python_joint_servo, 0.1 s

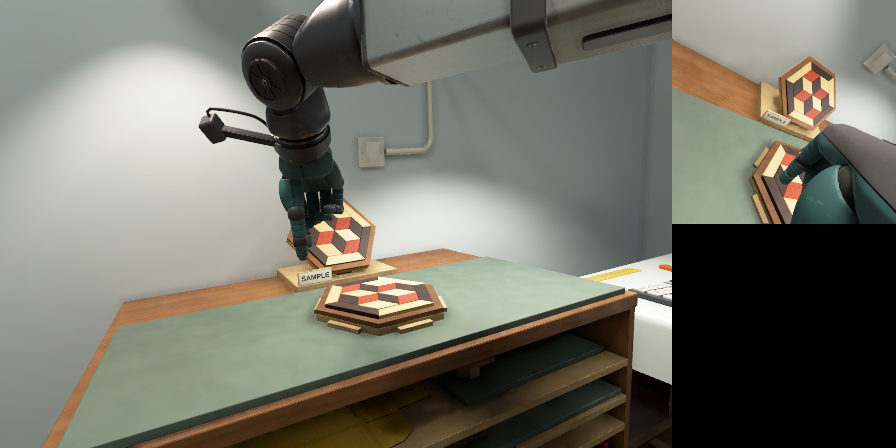R joints -20 89 75 -36 -69 65, 677 127 994, 5 -3 -100, 79 -61 5, 23, tips 15 18 122, 15 76 123, 6 36 87, -9 31 78, -18 33 70. Torso joints 700. Base. Camera 269 353 1077, 82 -56 -13, -57 -82 -6
arm.servo_j([-0.346, 1.550, 0.075, -0.620, -1.200, 1.138])
arm.gripper.move(0.023)
arm.move_thumb(0.015, 0.018, 0.122)
arm.move_index(0.015, 0.076, 0.123)
arm.move_middle(0.006, 0.036, 0.087)
arm.move_ring(-0.009, 0.031, 0.078)
arm.move_little(-0.018, 0.033, 0.070)
torso.move(0.700)
base.move(0.000, 0.000, 0.000)

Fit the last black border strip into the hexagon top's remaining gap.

finish()
